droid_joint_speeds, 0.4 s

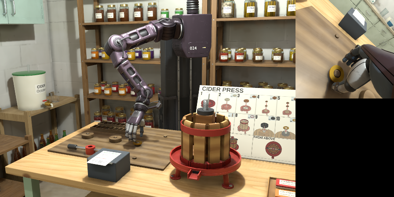R joints 61 72 -124 106 6 -57 135, 339 -401 50, 0 0 -100, 70 -72 0, 53, tips 13 7 105, 18 72 106, 3 72 105, -11 72 102, -23 75 92. Torso joints 809. Base. Camera 1655 -744 526, -94 28 -22, 29 96 -2

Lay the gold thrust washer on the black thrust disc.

[-0.01, -0.02, 0.01, -0.04, 0.00, 0.02, 0.01, 0.35, 0.000, 0.000, 0.000, 0.000, 0.000, 0.000, 0.000, 0.000, 0.000, 0.000, 0.000, 0.000, 0.000, 0.000, 0.000, 0.000, 0.000, 0.000, 0.000]
